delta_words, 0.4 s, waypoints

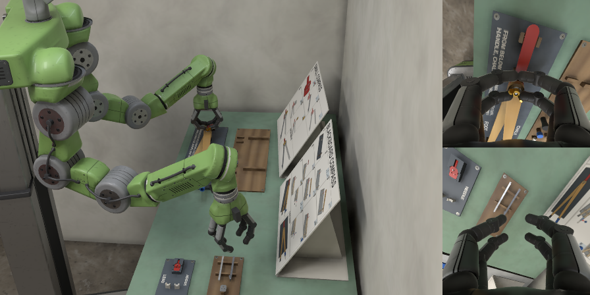R 0 912 1085, 11 99 9, 88 -14 46, 29, tips 18 -23 147, 18 22 147, -18 22 147, -18 -23 147. L -91 991 1841, 0 100 -1, 100 0 10, 0, tips 18 9 130, 18 -4 130, -18 -12 130, -18 13 131. Base. Camera 1035, -2 51 86, 100 4 0

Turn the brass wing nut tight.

R down 1 near 1 tipaway 0 close 1t500500499i500501500m500501500r500500500 L right 8 near 1 cw 24t500499499i500503499m500502499r500497499 B500500500
